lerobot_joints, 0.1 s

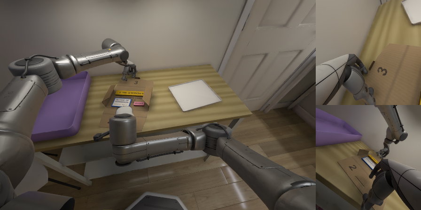R joints 53 2 -79 114 5 -103 81, 445 200 21, 16 6 -98, 92 35 17, 32, tips 14 18 123, 16 84 125, 7 47 81, -11 43 72. L joints 71 48 -72 69 82 -57 8, 793 276 10, -19 10 -98, -86 46 22, 28, tips 15 -20 122, 16 -81 124, 6 -47 80, -11 -44 72. Torso joints 612. Base. Head 7 48. Camera 133 11 528, 66 8 -75, 12 -99 0
{"right_j1.pos": 52.8, "right_j2.pos": 2.2, "right_j3.pos": -78.9, "right_j4.pos": 114.3, "right_j5.pos": 4.7, "right_j6.pos": -103.3, "right_j7.pos": 80.6, "right_grip.pos": 31, "right_thumb_x.pos": 14.2, "right_thumb_y.pos": 17.7, "right_thumb_z.pos": 123.3, "right_index_x.pos": 16.2, "right_index_y.pos": 84.2, "right_index_z.pos": 124.9, "right_middle_x.pos": 6.6, "right_middle_y.pos": 47.0, "right_middle_z.pos": 80.7, "right_ring_x.pos": -10.7, "right_ring_y.pos": 43.4, "right_ring_z.pos": 71.7, "left_j1.pos": 70.9, "left_j2.pos": 47.6, "left_j3.pos": -72.2, "left_j4.pos": 69.2, "left_j5.pos": 82.4, "left_j6.pos": -57.0, "left_j7.pos": 8.1, "left_grip.pos": 27, "left_thumb_x.pos": 14.7, "left_thumb_y.pos": -19.9, "left_thumb_z.pos": 121.8, "left_index_x.pos": 16.4, "left_index_y.pos": -81.4, "left_index_z.pos": 123.5, "left_middle_x.pos": 6.5, "left_middle_y.pos": -46.7, "left_middle_z.pos": 80.2, "left_ring_x.pos": -10.7, "left_ring_y.pos": -43.6, "left_ring_z.pos": 71.5, "t1.pos": 611.9, "forward.pos": 0.0, "left.pos": 0.0, "turn_left.pos": 0.0, "pan.pos": 6.9, "tilt.pos": 48.2}

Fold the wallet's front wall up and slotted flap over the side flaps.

{"right_j1.pos": 52.5, "right_j2.pos": 2.4, "right_j3.pos": -79.3, "right_j4.pos": 114.0, "right_j5.pos": 4.4, "right_j6.pos": -102.7, "right_j7.pos": 80.7, "right_grip.pos": 30, "right_thumb_x.pos": 13.9, "right_thumb_y.pos": 17.7, "right_thumb_z.pos": 123.4, "right_index_x.pos": 15.8, "right_index_y.pos": 84.8, "right_index_z.pos": 124.8, "right_middle_x.pos": 6.6, "right_middle_y.pos": 46.2, "right_middle_z.pos": 80.1, "right_ring_x.pos": -10.7, "right_ring_y.pos": 43.1, "right_ring_z.pos": 71.6, "left_j1.pos": 70.9, "left_j2.pos": 47.4, "left_j3.pos": -72.3, "left_j4.pos": 68.9, "left_j5.pos": 82.5, "left_j6.pos": -57.1, "left_j7.pos": 8.0, "left_grip.pos": 29, "left_thumb_x.pos": 14.8, "left_thumb_y.pos": -18.9, "left_thumb_z.pos": 122.7, "left_index_x.pos": 15.4, "left_index_y.pos": -84.7, "left_index_z.pos": 124.5, "left_middle_x.pos": 6.4, "left_middle_y.pos": -46.9, "left_middle_z.pos": 80.6, "left_ring_x.pos": -10.7, "left_ring_y.pos": -43.7, "left_ring_z.pos": 71.8, "t1.pos": 611.7, "forward.pos": 0.0, "left.pos": 0.0, "turn_left.pos": 0.0, "pan.pos": 6.8, "tilt.pos": 48.1}
